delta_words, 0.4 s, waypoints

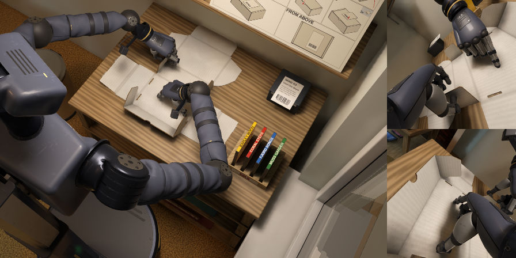R -37 1435 748, 0 100 1, -79 -1 61, 74, tips 15 -15 121, 16 105 124, 6 43 74, -10 40 66, -21 39 59. L -52 1393 902, 20 98 2, -90 18 39, 17, tips 17 -23 107, 17 -66 108, 6 -44 74, -10 -40 66, -22 -39 59. Base. Camera 2228, 3 91 41, 100 -3 0

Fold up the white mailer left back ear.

R right 1 down 19 near 4 tipnear 1 close 15t498510502i501486503m500500500r500500500l500500500 L left 13 down 6 away 28 tipaway 8 cw 4 tipleft 7 close 10t501493500i501508500m500500500r500500500l500500500
